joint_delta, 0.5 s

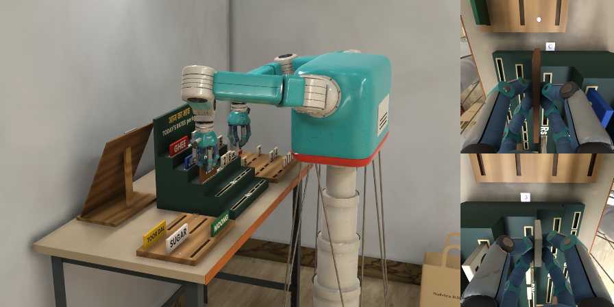R joints 74 44 -76 105 -98 83 119, 423 -140 945, -1 1 -100, -72 69 1, 8, tips 0 -10 123, 12 0 123, 0 12 123, -10 0 122. L joints 90 51 -97 109 -88 66 120, 417 175 948, -1 0 -100, 70 72 -1, 9, tips 0 10 122, 12 0 123, 0 -13 122, -10 0 123. Torso joints 504. Base. Camera -454 2049 1618, 37 -88 -29, -92 -38 -1

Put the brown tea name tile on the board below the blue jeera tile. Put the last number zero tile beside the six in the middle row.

R510455495445495501491492t500515491i477500486m500476485r520501487 L500407516414510510508491t500485491i477500485m500522486r523500485 B500500500
